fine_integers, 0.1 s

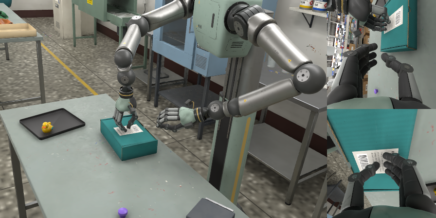R 513 75 92, -2 -1 -100, 99 12 -3, 8, tips 0 -13 145, 23 12 146, 0 12 147, -23 15 148. L 403 226 165, 76 -49 -43, -52 -5 -85, 10, tips 0 8 144, 23 -18 147, 0 -20 146, -23 -18 147. Base. Camera 887 1344 805, -36 -83 -42, -93 36 8
51305,7470,9181,-20790,-23418,404,786,0,-1324,14491,2303,1203,14641,0,1231,14684,-2303,1478,14792,40268,22643,16483,-14777,18882,-14337,1015,0,814,14352,2303,-1816,14658,0,-1971,14645,-2303,-1766,14702,0,0,0

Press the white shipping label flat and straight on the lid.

51342,7208,8092,-20753,-23427,397,803,0,-1323,14503,2303,1180,14645,0,1274,14687,-2303,1225,14669,40369,22340,16510,-14774,18896,-14315,995,0,794,14340,2303,-1757,14617,0,-1982,14640,-2303,-1758,14707,4,-6,1
